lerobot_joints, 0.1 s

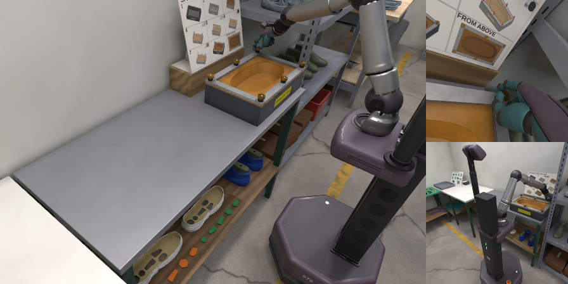R joints 11 32 -13 85 1 27 9, 634 -208 950, 0 0 -100, 87 -49 0, 0, tips 33 78 95, 33 108 121, 5 40 64, -10 38 58, -22 38 54. Torso joints 600. Base. Camera 58 1066 1509, 42 -64 -64, -81 -59 7
{"j1.pos": 10.6, "j2.pos": 31.8, "j3.pos": -12.7, "j4.pos": 85.2, "j5.pos": 1.2, "j6.pos": 27.0, "j7.pos": 9.3, "grip.pos": 0, "thumb_x.pos": 33.0, "thumb_y.pos": 78.1, "thumb_z.pos": 94.8, "index_x.pos": 32.7, "index_y.pos": 108.1, "index_z.pos": 121.3, "middle_x.pos": 5.4, "middle_y.pos": 40.1, "middle_z.pos": 64.2, "ring_x.pos": -9.6, "ring_y.pos": 37.8, "ring_z.pos": 58.4, "little_x.pos": -22.2, "little_y.pos": 37.8, "little_z.pos": 54.3, "t1.pos": 599.9, "forward.pos": 0.0, "left.pos": 0.0, "turn_left.pos": 0.0}

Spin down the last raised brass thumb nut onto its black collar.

{"j1.pos": 13.6, "j2.pos": 31.5, "j3.pos": -11.7, "j4.pos": 85.4, "j5.pos": 2.1, "j6.pos": 26.7, "j7.pos": 7.0, "grip.pos": 0, "thumb_x.pos": 33.1, "thumb_y.pos": 78.2, "thumb_z.pos": 94.8, "index_x.pos": 31.2, "index_y.pos": 114.2, "index_z.pos": 119.7, "middle_x.pos": 5.4, "middle_y.pos": 39.7, "middle_z.pos": 64.4, "ring_x.pos": -9.7, "ring_y.pos": 37.8, "ring_z.pos": 59.1, "little_x.pos": -22.0, "little_y.pos": 37.8, "little_z.pos": 54.3, "t1.pos": 600.0, "forward.pos": 0.0, "left.pos": 0.0, "turn_left.pos": 0.0}
